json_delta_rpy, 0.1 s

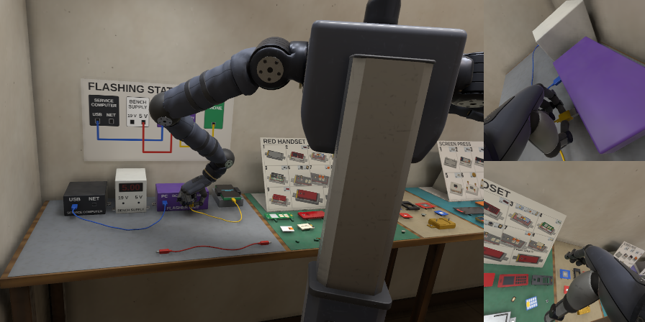R 492 -129 1115, 0 0 -100, 100 0 0, 96, tips 15 -12 123, 21 106 124, 4 106 125, -13 107 122, -28 104 102. L 319 492 829, 5 2 -100, 42 -91 0, 4, tips 16 -33 107, 19 -59 108, 7 -45 63, -10 -43 56, -22 -42 51. Base. Camera -783 142 1341, 95 15 -27, 18 -98 8

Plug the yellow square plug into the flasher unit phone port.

{"left": {"grip": 0.00}}
